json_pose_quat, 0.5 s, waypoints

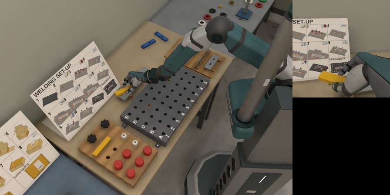R 221 662 942, -35 55 -76, 85 53 0, 9, tips 15 30 124, 15 64 125, 6 45 63. Base. Camera -656 525 2050, 60 2 -80, 4 -100 0
{"arm": {"position": [0.221, 0.662, 0.942], "rotation": [0.306, -0.452, -0.821, -0.168], "gripper": 0.009, "thumb": [0.015, 0.030, 0.124], "index": [0.015, 0.064, 0.125], "middle": [0.006, 0.045, 0.063]}, "base": [0.000, 0.000, 0.000]}

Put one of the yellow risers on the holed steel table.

{"arm": {"position": [0.218, 0.662, 0.943], "rotation": [0.308, -0.451, -0.820, -0.171], "gripper": 0.000, "thumb": [0.017, 0.045, 0.119], "index": [0.017, 0.049, 0.120]}, "base": [-0.001, 0.000, -0.100]}
